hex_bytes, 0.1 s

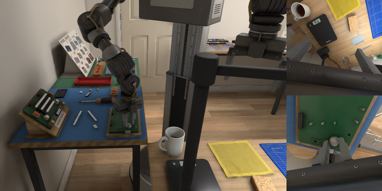R -56 544 763, 0 100 0, 84 0 55, 23. L 298 227 525, 0 100 0, 81 0 -59, 110. Camera 590, 1 47 88, 100 -2 0

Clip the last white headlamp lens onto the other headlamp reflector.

7FD8007C4800800800B6C800800800800800800000
